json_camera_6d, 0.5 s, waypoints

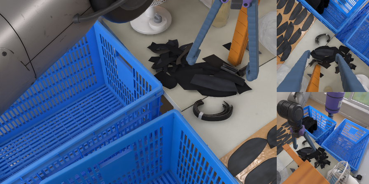R 261 -84 979, 6 60 80, -91 -29 29, 160. Camera 1597, -6 -60 -80
{"arm": {"position": [0.261, -0.084, 0.979], "rotation": [-0.405, 0.748, -0.525, -0.912, -0.292, 0.288], "gripper": 0.160}}

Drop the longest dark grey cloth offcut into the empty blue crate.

{"arm": {"position": [0.256, -0.075, 0.992], "rotation": [-0.421, 0.740, -0.524, -0.905, -0.300, 0.303], "gripper": 0.120}}
